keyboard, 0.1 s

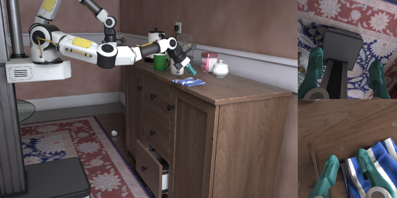R 218 256 1403, 64 73 24, 34 1 -94, 27. L -206 214 1550, 0 100 0, 39 0 -92, 72. Camera 1109, 0 28 96, 100 -1 0

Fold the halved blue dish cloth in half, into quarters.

R> f7 q1
